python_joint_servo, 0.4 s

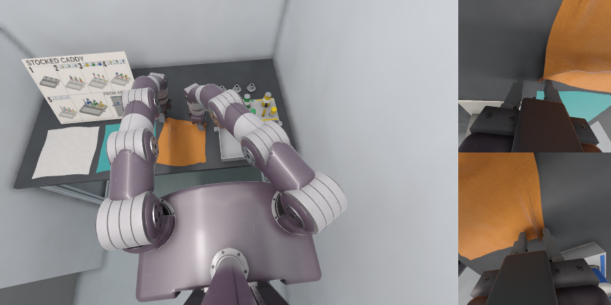R joints -29 88 3 40 -1 50 -46, 534 75 22, -1 -2 -100, 97 -24 0, 35. L joints 3 89 2 39 -14 52 -91, 601 265 29, -4 19 -98, -99 10 6, 44. Torso joints 807. Base. Head -6 66. Camera 4 -4 859, 40 -4 -91, -10 -100 0
right.servo_j([-0.514, 1.536, 0.047, 0.706, -0.020, 0.867, -0.802])
right.gripper.move(0.035)
left.servo_j([0.059, 1.550, 0.034, 0.685, -0.250, 0.910, -1.580])
left.gripper.move(0.044)
torso.move(0.807)
base.move(0.000, 0.000, 0.000)
head.move(-0.099, 1.151)

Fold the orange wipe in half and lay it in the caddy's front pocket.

right.servo_j([-0.522, 1.551, 0.041, 0.693, -0.014, 0.870, -0.797])
right.gripper.move(0.027)
left.servo_j([0.045, 1.560, 0.038, 0.681, -0.251, 0.903, -1.563])
